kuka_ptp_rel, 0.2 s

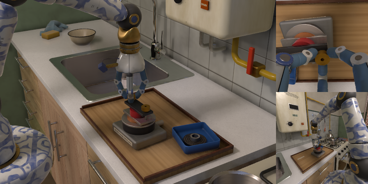R joints 14 18 26 101 -9 63 -60, 489 60 138, 0 0 -100, 25 97 0, 20, tips 0 -17 146, 17 9 146, -15 11 146. Torso joints 542. Base. Camera 308 -961 660, 17 88 -44, 98 -20 -2

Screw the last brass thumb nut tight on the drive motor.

PTP_REL {A1 -3.21, A2 -0.42, A3 -4.07, A4 0.00, A5 1.62, A6 -0.16, A7 22.29}
GRIP(5.5)
